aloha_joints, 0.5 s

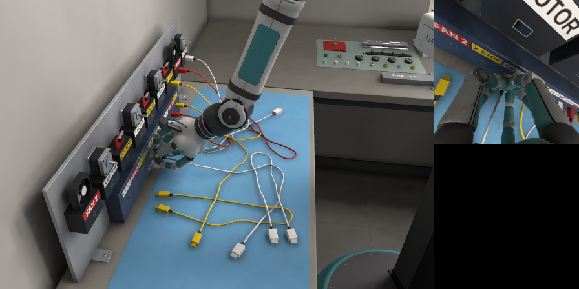R joints 7 71 89 21 -32 101, 762 -134 55, 73 -28 -62, -53 -80 -26, 8, tips 0 -12 140, 6 -3 138, 7 8 140, -2 14 142, -12 -12 143. Torso joints 896. Camera 723 708 688, -10 -80 -59, -99 14 -1
[0.124, 1.237, 1.556, 0.358, -0.564, 1.760, 0.05, 0.000, -0.012, 0.140, 0.006, -0.003, 0.138, 0.007, 0.008, 0.140, -0.002, 0.014, 0.142, -0.012, -0.012, 0.143, 0.896]

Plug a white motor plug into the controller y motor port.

[0.125, 1.246, 1.533, 0.363, -0.552, 1.752, 0.00, 0.000, -0.003, 0.134, -0.005, 0.002, 0.129, -0.003, -0.006, 0.128, 0.002, -0.010, 0.126, 0.007, 0.006, 0.127, 0.896]
